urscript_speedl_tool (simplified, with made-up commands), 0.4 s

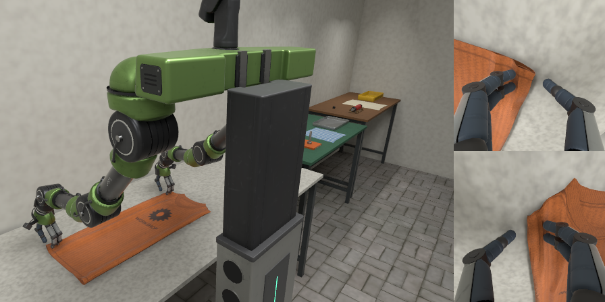R -303 841 1562, 6 100 -4, 79 -7 -61, 44, tips 0 -31 145, 12 30 147, -12 30 147. L -681 840 1100, 6 100 -3, -90 6 43, 44, tips 0 31 146, 12 -30 147, -12 -30 147. Base. Camera 1670, 1 36 93, 100 -3 0

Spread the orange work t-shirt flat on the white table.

right: speedl(in_tool([0.000, 0.000, 0.012, 0.00, 0.00, 0.00]), a=5)
right: rq_move(165)
right: set_thumb([0.000, 0.000, 0.000])
right: set_index([0.000, 0.000, 0.000])
right: set_middle([0.000, 0.000, 0.000])
left: speedl(in_tool([0.001, 0.000, 0.013, 0.00, 0.00, 0.00]), a=5)
left: rq_move(165)
left: set_thumb([0.000, 0.000, 0.000])
left: set_index([0.000, 0.000, 0.000])
left: set_middle([0.000, 0.000, 0.000])
set_base([0.000, 0.000, 0.000])
